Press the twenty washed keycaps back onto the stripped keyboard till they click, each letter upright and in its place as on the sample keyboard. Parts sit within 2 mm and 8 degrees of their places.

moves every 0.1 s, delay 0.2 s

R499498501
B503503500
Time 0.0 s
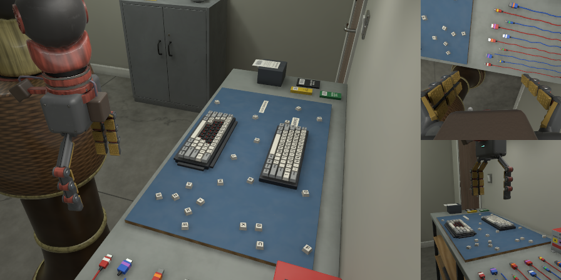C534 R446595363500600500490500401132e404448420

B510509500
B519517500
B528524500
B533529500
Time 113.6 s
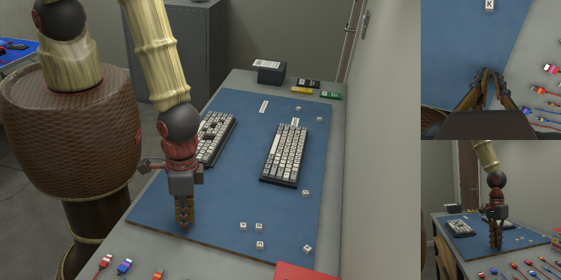C534 R481651392500600500505500400014e446489428

R510477552500484500500
R512487561500482500500
R513493562501482500500
R513498562501482500500
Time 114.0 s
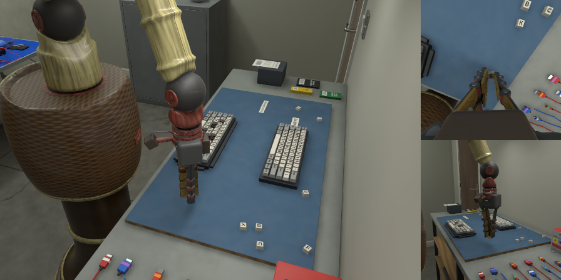C534 R485642411500600499527499404014e445480442

R513498562501482500500
R513499563501481499500
R513499563502481499500
R513499563502482500500
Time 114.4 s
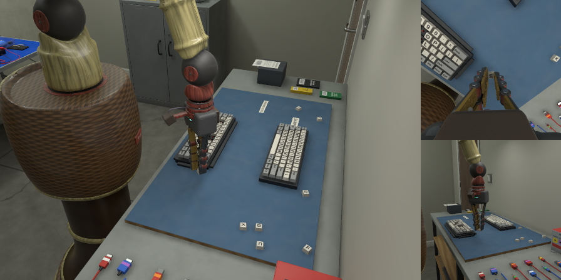C534 R491641437500600499552499414014e449477457

R514499562501482500500
R514499562501482500500
R514499562502482499500
R514499562502481499500
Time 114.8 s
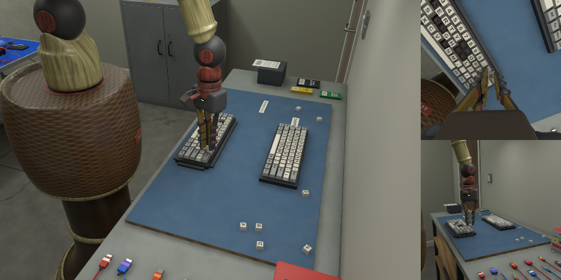C534 R496641463499600498572499431014e453476472

R514499562501481500500
R514500562501482500500
R513502559502483500500
R510505545502486500500
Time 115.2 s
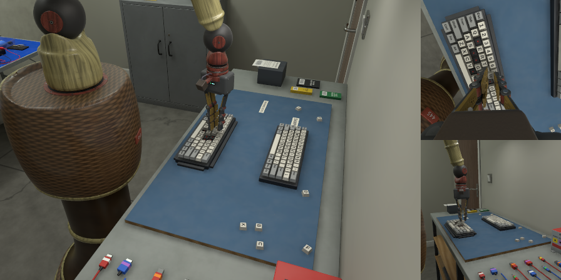C534 R502642490500600498588499453014e456478487

R506506529502490500500
R503503513
hold
hold
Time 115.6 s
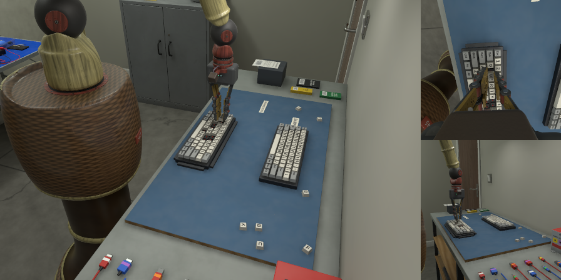C534 R505644504500600500594500467014e459480495

R499499499
hold
hold
R499499499
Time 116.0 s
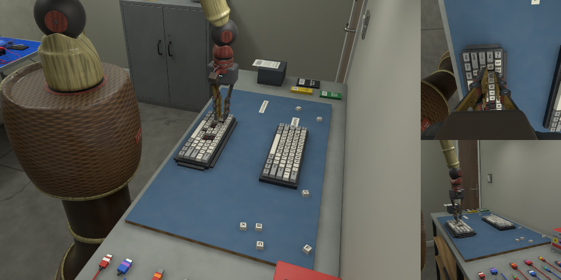C534 R505644504500600500594500467014e459480495

hold
hold
R499501499
R499504499
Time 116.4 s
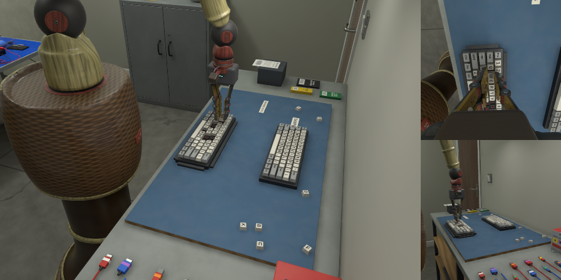C534 R505644504500600500594500467014e459480495

R499505499
R499503500500500499510
R499501500500500499508
hold
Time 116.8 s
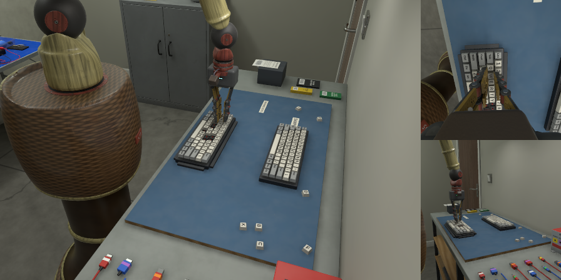C534 R505646504500600500594500467014e460482495

R499499499
hold
hold
hold
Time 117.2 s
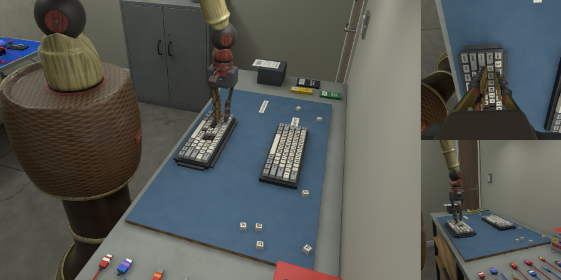C534 R505646504501600500594499467021e460482495

hold
R498497499
R498495499500500500478
hold
hold
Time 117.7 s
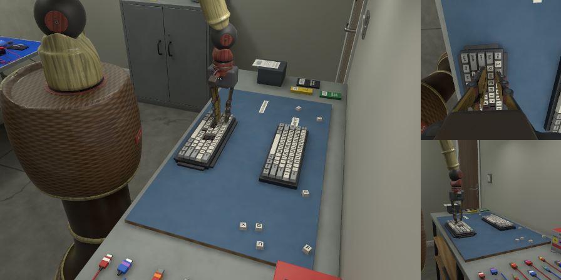C534 R505646504500600500594500467022e460482495

hold
hold
R499498499
hold
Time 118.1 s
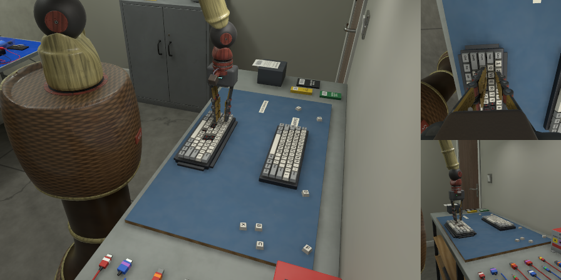C534 R505646504500600500594500467016e460481495

hold
R499499499
R499502499
R499506499
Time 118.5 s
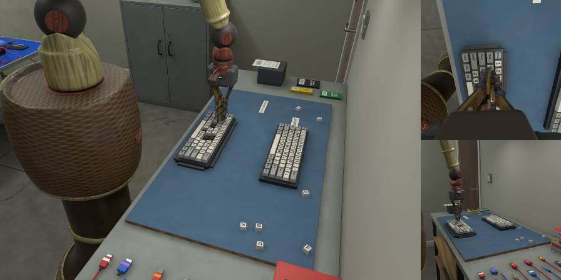C534 R505645504500600500594500467000e460481495

R499510499
R499511499
R499512499
hold
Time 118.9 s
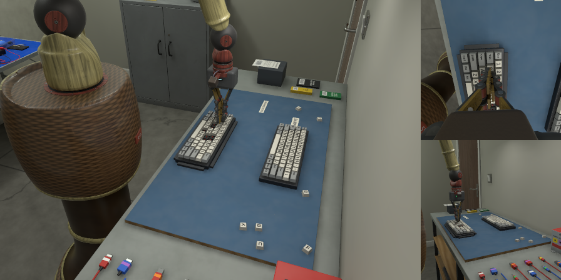C534 R505647504500600500594500467000e461483495

hold
R499501499
R501491500499500500522
R510487505500503500500
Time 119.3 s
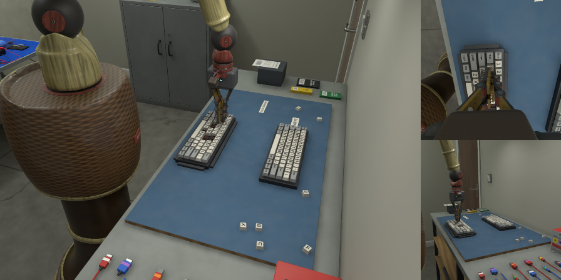C534 R505647504500600501594500467000e461483495

R520487509500506499500
R534491515500510499500
R546495520500512500500
R551497522500513500500
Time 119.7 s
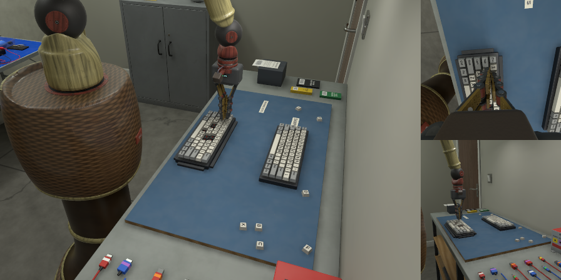C534 R512644507500600500592500461009e463483497

R552498522500514499500
R551497521500514499500
R550498521501513499500
R550498522501513499500
